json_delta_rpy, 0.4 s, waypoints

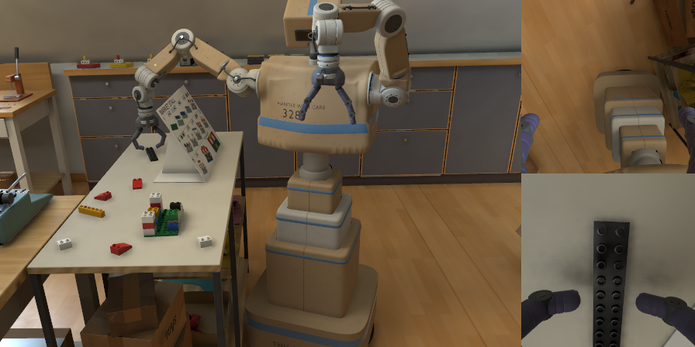R 97 -684 21, 1 0 -100, -65 76 0, 46, tips 0 -31 130, 0 31 131. L 388 129 292, 0 0 -100, 0 -100 0, 126, tips 0 75 146, 0 -74 147. Base. Camera 1697 432 666, -86 -34 -38, -35 93 -3

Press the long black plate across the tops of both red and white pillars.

{"right": {"position": {"x": -0.4, "y": 0.6, "z": -11.8}, "grip": 0.33, "thumb": {"thumb_x": 0.0, "thumb_y": 1.5, "thumb_z": 0.0}, "index": {"index_x": 0.0, "index_y": -4.0, "index_z": 0.0}}, "left": {"position": {"x": -0.1, "y": 0.2, "z": 0.0}}}
